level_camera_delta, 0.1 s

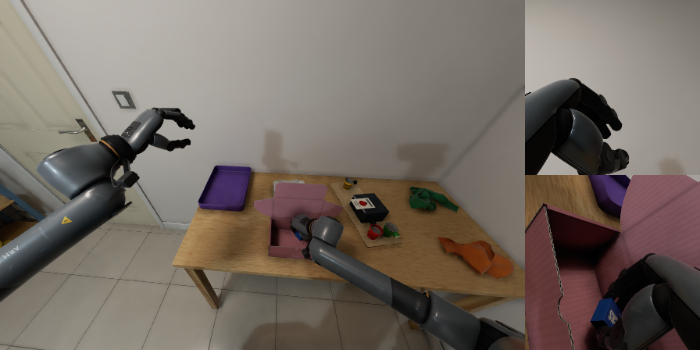R 156 651 388, 19 97 14, -58 -1 82, 29, tips 16 24 123, 26 70 125, 6 70 125, -14 43 56. L -198 213 416, 49 55 67, -18 82 -54, 24, tips 16 -26 124, 25 -67 125, 6 -67 124, -14 -68 121. Base. Camera 1485, 0 65 76, 100 0 0

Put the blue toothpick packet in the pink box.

R500532500500500500485t501511498i500494499m500495498r500500500 L500500500500500500501t500500500i500500500m500500500r500500500 B500500500
